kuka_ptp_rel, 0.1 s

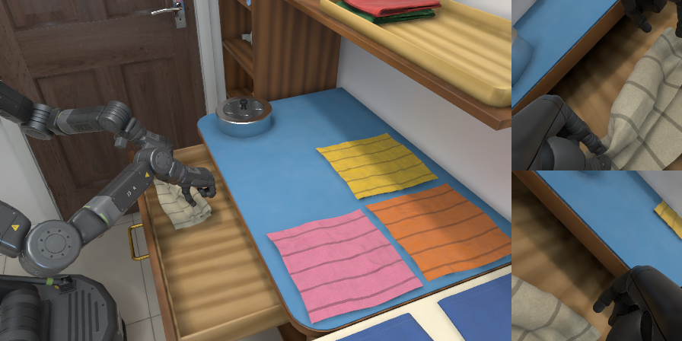R joints 50 19 -55 79 22 -60 36, 603 -74 715, 6 1 -100, 97 23 6, 25, tips 15 19 124, 15 74 126, 6 44 74, -10 40 66, -22 39 60. L joints 33 20 -40 98 14 -73 32, 524 104 712, 0 0 -100, -98 18 0, 0, tips 15 -39 125, 16 -53 126, 6 -45 63, -10 -43 56, -22 -42 51. Torso joints 237. Base. Camera 476 -942 1470, 25 75 -61, 94 -34 -3

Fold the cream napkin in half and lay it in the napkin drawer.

R: PTP_REL {A1 -0.14, A2 -0.50, A3 0.08, A4 -0.83, A5 -0.74, A6 0.11, A7 0.69}
R: GRIP(24.5)
